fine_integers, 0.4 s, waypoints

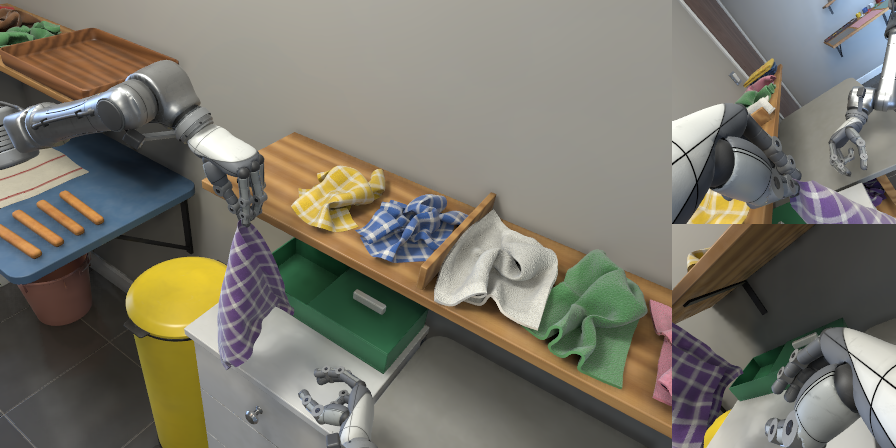R 625 -216 878, -2 94 -35, 99 5 9, 26, tips 15 30 134, 26 71 135, 7 72 135, -11 43 71. L 642 -27 1131, 8 -25 -96, -27 93 -26, 0, tips 18 -45 135, 26 -56 136, 7 -52 136, -11 -46 60. Base. Camera 211 -571 1637, 62 51 -60, 67 -74 7
62543,-21584,87838,-13868,-15581,-10655,2576,1515,2963,13377,2553,7124,13509,706,7194,13526,-1068,4334,7142,64158,-2668,113132,-4368,30362,-4040,0,1759,-4527,13500,2550,-5585,13601,710,-5180,13574,-1087,-4634,6009,0,0,0

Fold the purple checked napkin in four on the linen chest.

62174,-20824,88137,-14048,-14034,-10795,2483,1461,2969,13373,2551,7129,13507,710,7130,13524,-1069,4336,7127,64172,-2146,113113,-3192,30685,-4082,20,2008,-7007,12470,2254,-4502,13167,533,-4087,12984,-1085,-4621,6039,13,-3,-3
